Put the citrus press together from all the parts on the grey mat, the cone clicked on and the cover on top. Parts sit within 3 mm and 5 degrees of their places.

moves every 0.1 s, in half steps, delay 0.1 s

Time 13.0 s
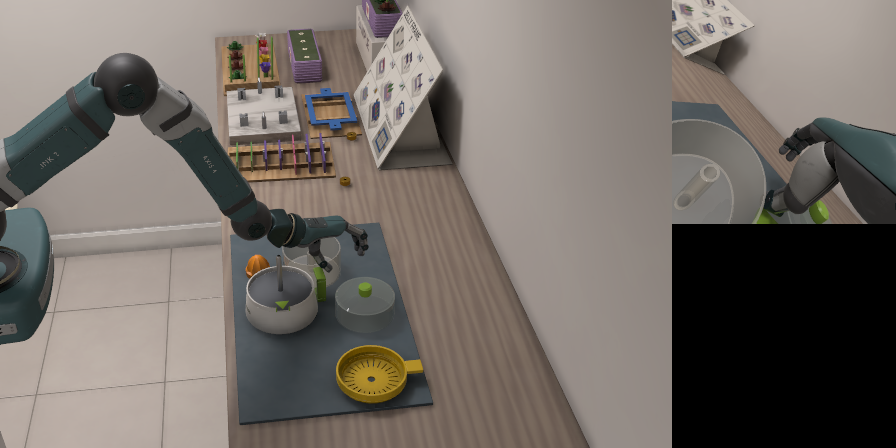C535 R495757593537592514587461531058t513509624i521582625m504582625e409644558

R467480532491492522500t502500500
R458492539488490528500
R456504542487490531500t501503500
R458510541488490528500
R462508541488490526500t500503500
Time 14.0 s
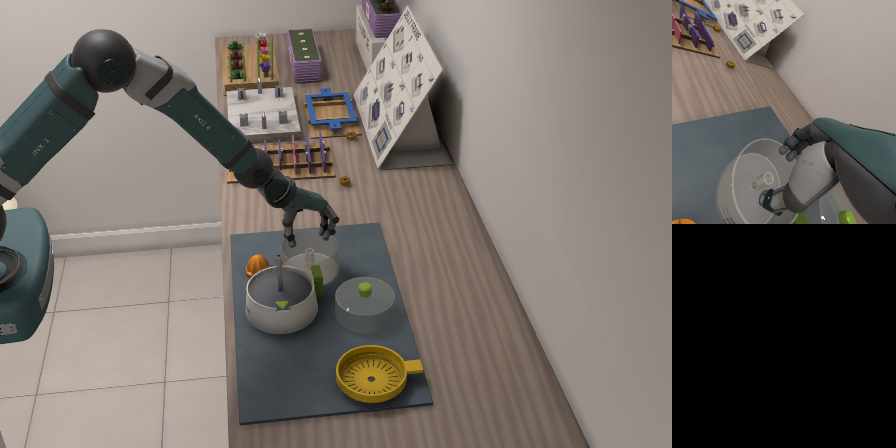C535 R478756608500600500589500546055t515512624i521582625m504582625e402638564

R500500502
R502502500t500505500i500495500m500495500
R503508495
R505516493500502500500t500505500i500495500m500495500
R503528495t500504500i500495500m500495500
R502536498t500504500i500495500m500495500
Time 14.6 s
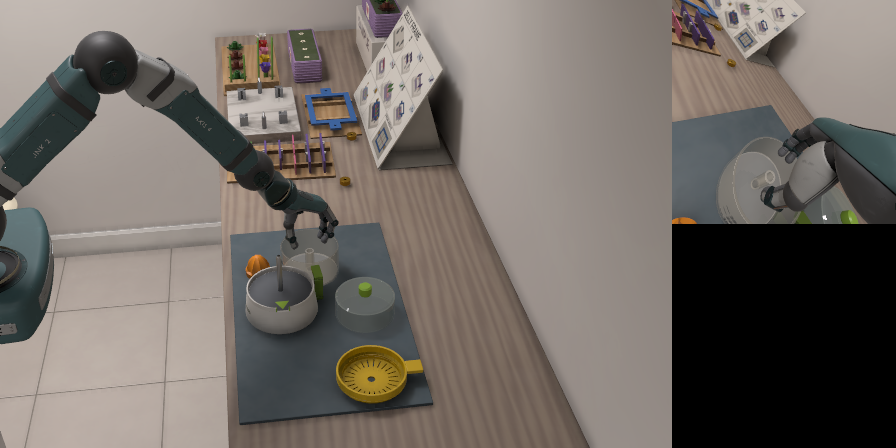C535 R479759607500600500589500545045t515517624i521576625m504576625e403640565

R502534500t500504500i500495500m500495500
R500528500t500504500i500495500m500495500
R500516498t500504500i500495500m500495500
Rt500504500i500495500m500495500
R500500500t500504500i500495500m500495500
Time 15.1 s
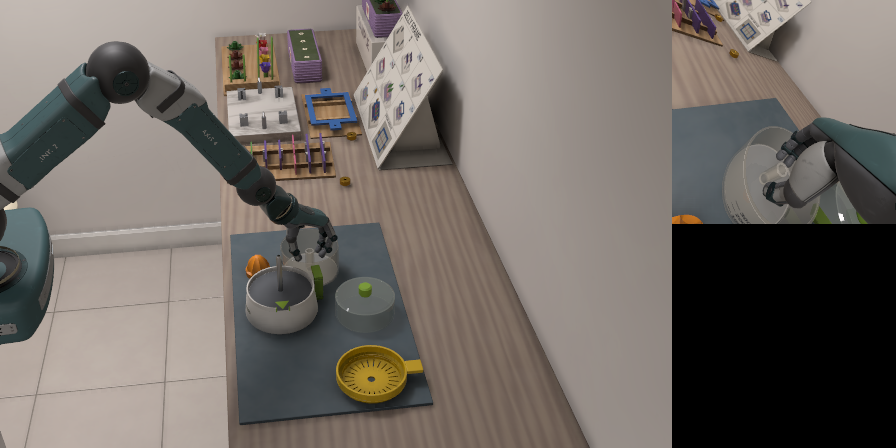C535 R479766607500600500589500545031t516522624i521568625m504568625e406644566

Rt500504500i500495500m500495500
Rt499504500i500495500m500495500
Rt499504500i500495500m500495500
Rt500505500i500495500m500495500
Rt500505500i500495500m500495500
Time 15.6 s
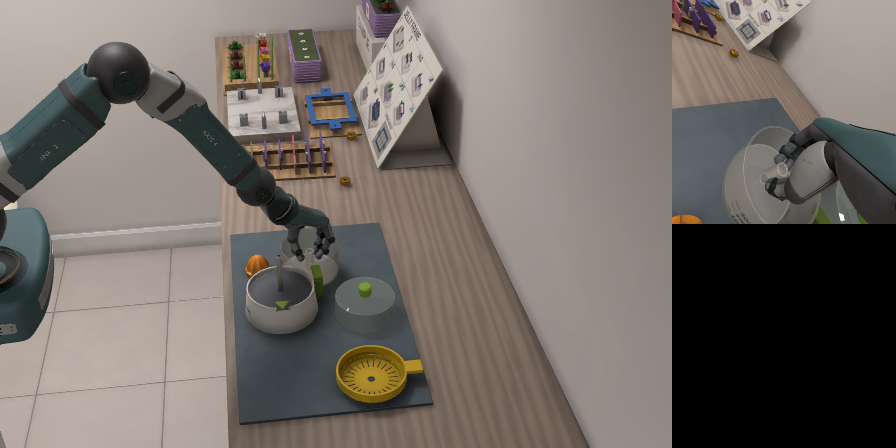C535 R479766607500600500589500545019t515527624i521561625m504561625e406644566

Rt500505500i500500499
Rt500502499i500498499m500500499
Rt501507498i500494498m500499499
Rt501510497i499492498m500498499
hold
Ri499492498m500497499
R500496500
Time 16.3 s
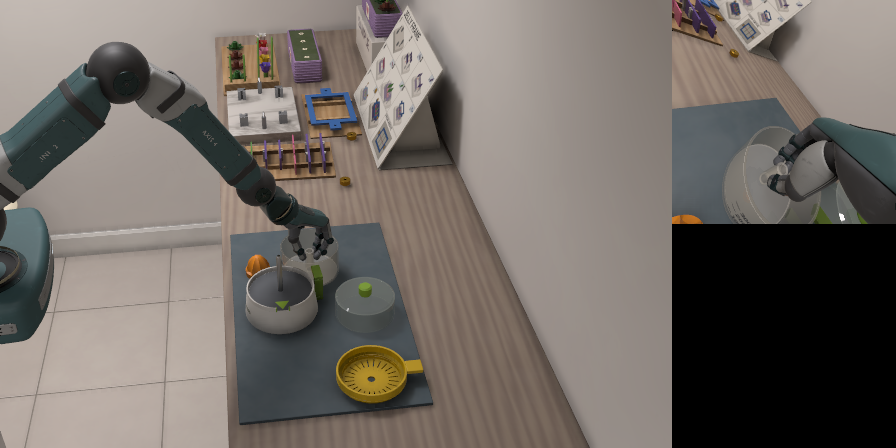C535 R479766607500600500589500545011t515532624i521559625m504557625e406644566

R500476500t501510497
R500450500
R500424498
R500406498t501511497i500491497
R497398492t501512497m500497499
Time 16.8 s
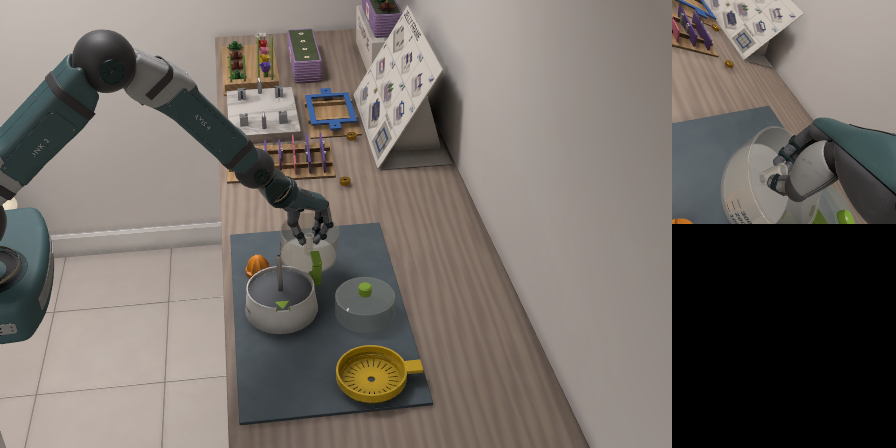C535 R479751607500600500589499545011t515532624i521559626m504557625e399635562

R493400483500502502500t502513496i499489496
R483416456500506502500m500496498
R472438430500510500500
R466454414500512500500
R465464406500514502500
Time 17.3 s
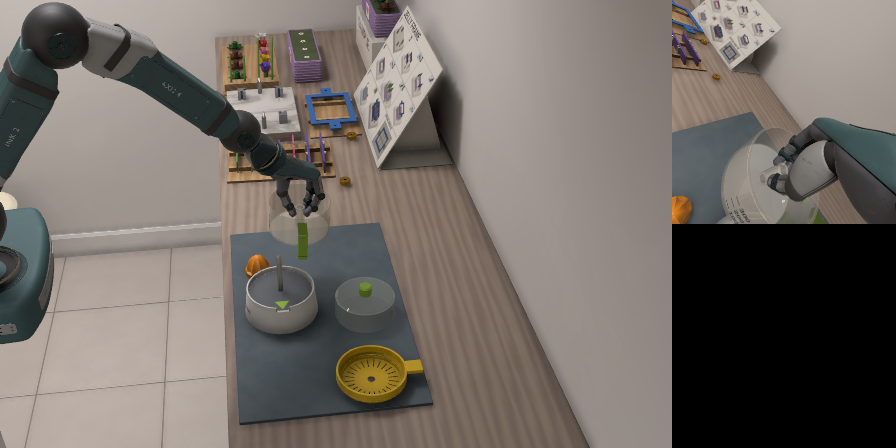C535 R473730593501600500592499539010t515532624i521559626m504556625e385621552

R465472406500516502500
R467480412498514500500
R477500433498510500500
R487518458498508500500
R496518478
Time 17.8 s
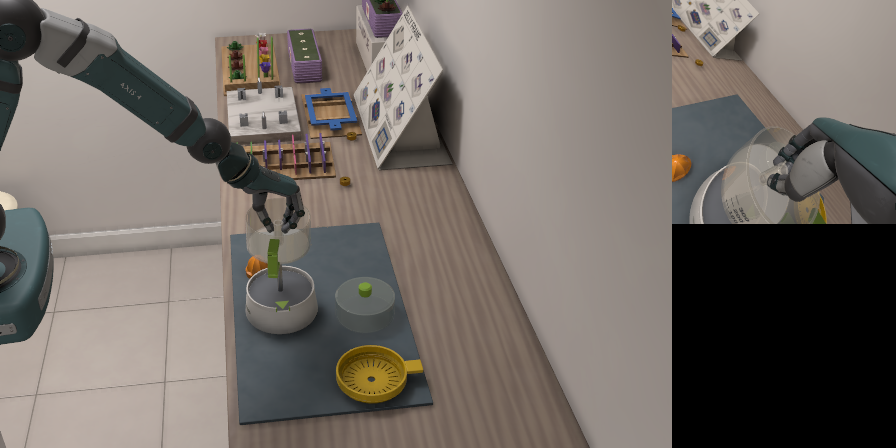C535 R465728574500600500596500528010t515532624i521559626m504556625e376615544

hold
hold
hold
R502506502
R503512504
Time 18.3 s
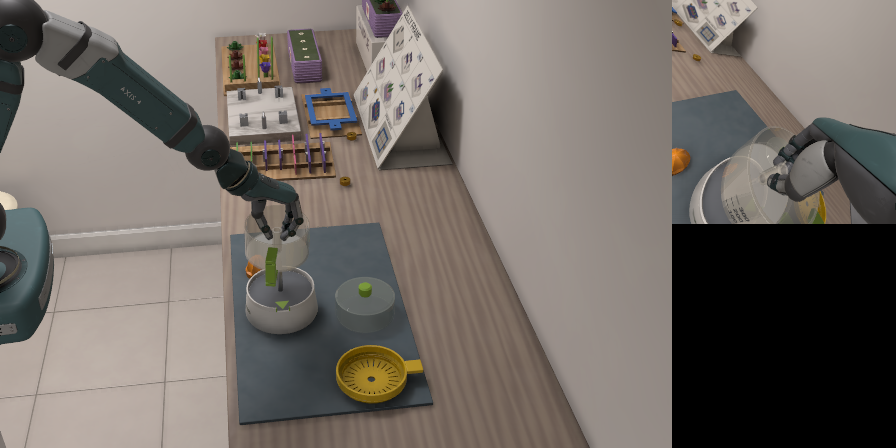C535 R465728573500600500596500528010t515532624i521559626m504556625e377615544

R500520502500500500500t500513496i500489496m501498499
R500526500
R498534500
R496538503498496500500
R496540503494492499500
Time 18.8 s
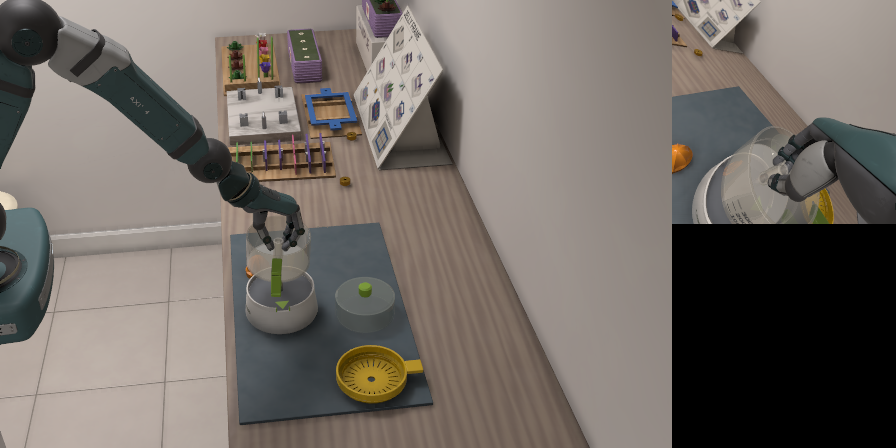C535 R465736574500600500596500528010t514532624i522558626m504557625e381618545

R496540503491486495500
R496540503489482494500
R498538502487480494500
R498532500489482496500
R498522500491488497500
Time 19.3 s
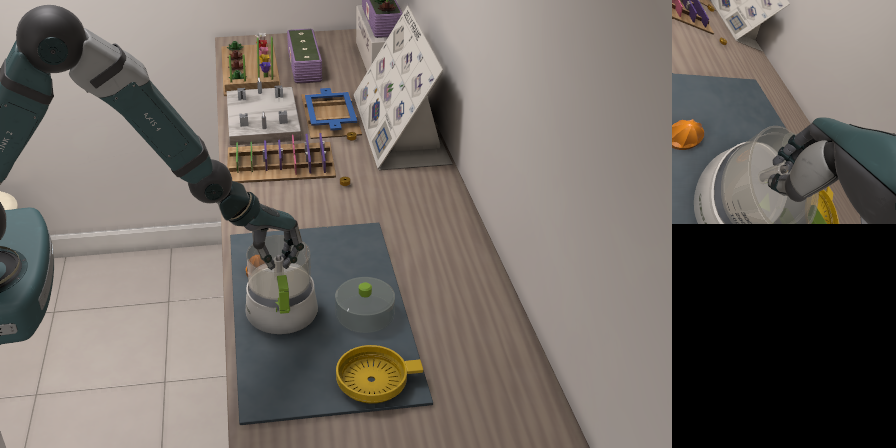C535 R465748574505599490590500544010t514532624i522558626m505557625e389623548

R500510500496494499500
hold
hold
Rt502513496m500496499
hold
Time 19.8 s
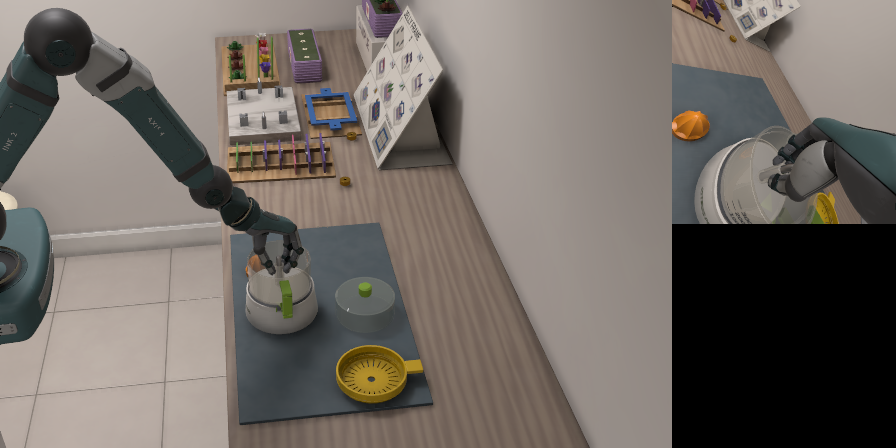C535 R465749574506599488589500546010t514532624i522558626m504557625e390624549

hold
R500498498502504502500
R500498498505508503500
R500498498507510503500
R500498498507510503500
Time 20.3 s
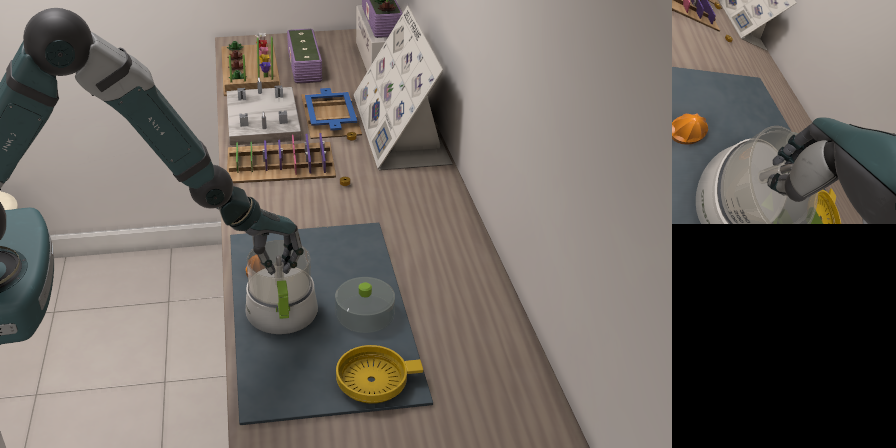C535 R465749574504600491591500542010t515532624i522558626m504557625e390624549

R500500498
R500506498
R500514500
R500520500
R500514498
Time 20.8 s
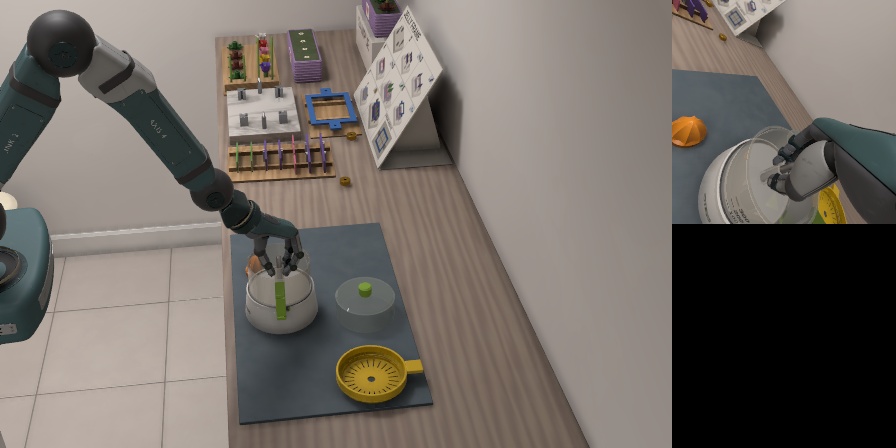C535 R465751574503600493592500539010t515532624i522558626m504556625e391624549

hold
hold
R498496498
R498486498498498500500
R500488498498496498500
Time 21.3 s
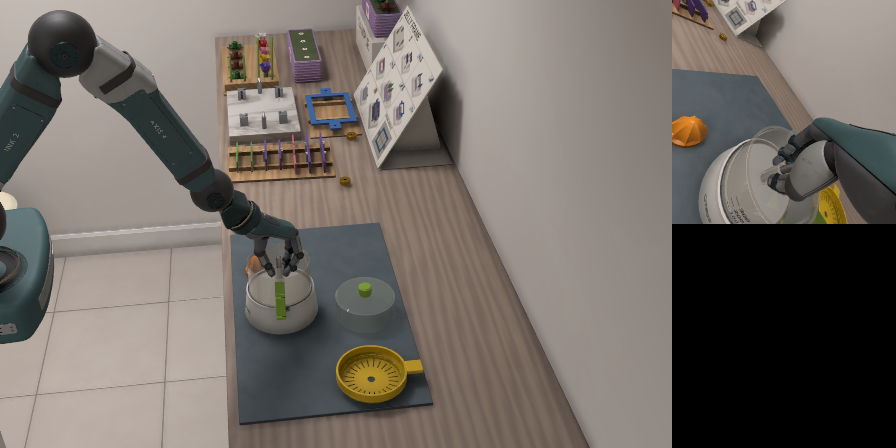C535 R465750574503600492592500540010t515532624i522558625m504556625e391624549

R500492500496494499500
hold
hold
hold
R500498500498496498500
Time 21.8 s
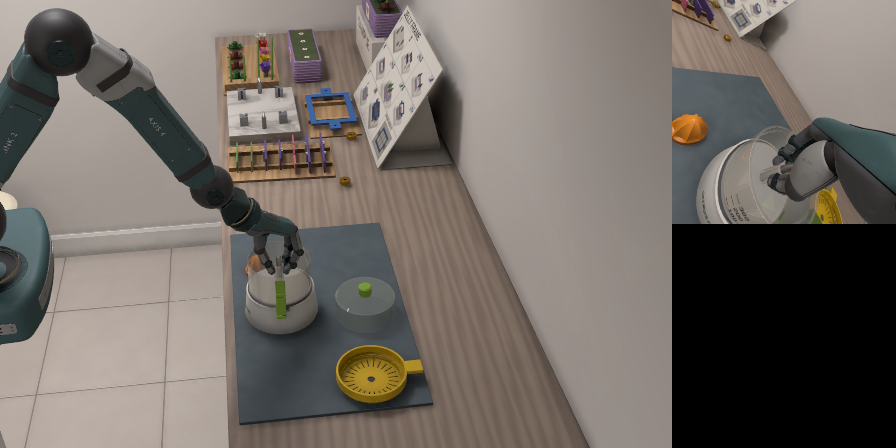C535 R465749574504599490591500543010t515532624i522558625m504557625e391624549

R500498500495492497500
R498500500495494497500
R498504498
R500514498
R502520500
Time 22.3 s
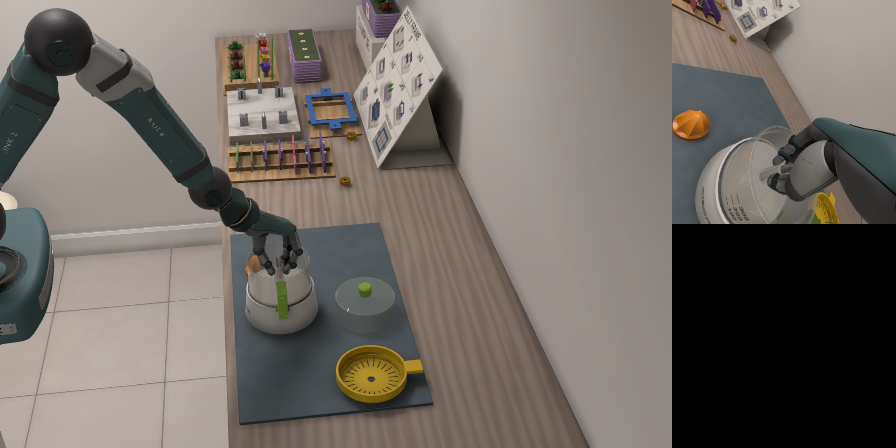C535 R465750574507599488589500546010t515532624i522558625m504557626e391624549

R500514500
hold
hold
hold
R502498500t502509497i499492497m500497498
R502496500t501503499i500497499m500499499
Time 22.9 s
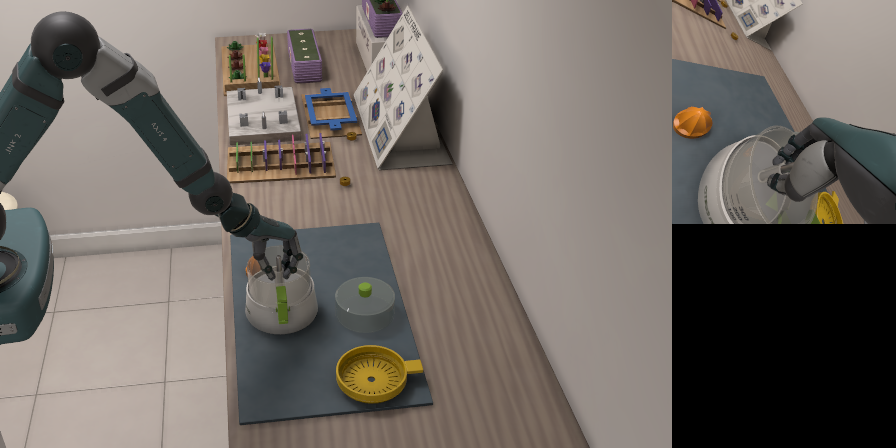C535 R465752574507599488589500546010t515532624i522558625m504557625e393625550

R500496500t500499500i500501500m500501500
Rt499497500i500503500m500504500
Rt500496500i500505500m500506500
Rt500494500i500508500m500510500
Rt500498500i499506500m500507500
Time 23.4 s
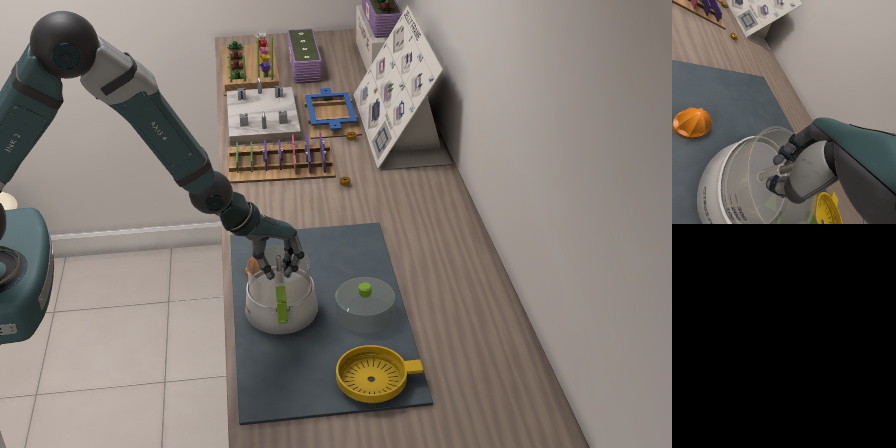C535 R465752574507599488589500546019t515528624i522562625m504561625e392625549

R500498500t500499500m500505500
R500484500i500502500
R500464500t500499500
R500448498i500501500
R502438498
